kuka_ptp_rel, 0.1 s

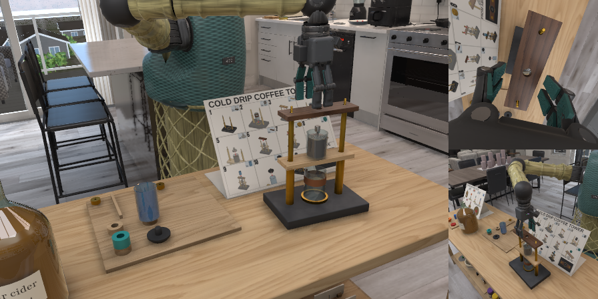R joints 109 38 75 85 105 88 -28, 847 -197 312, 0 1 -100, 96 -29 0, 74. Torso joints 590. Camera 1494 -893 571, -77 51 -38, 56 82 -5

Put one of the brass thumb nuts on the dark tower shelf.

PTP_REL {A1 1.06, A2 2.11, A3 -0.19, A4 2.57, A5 0.04, A6 0.86, A7 -0.55}
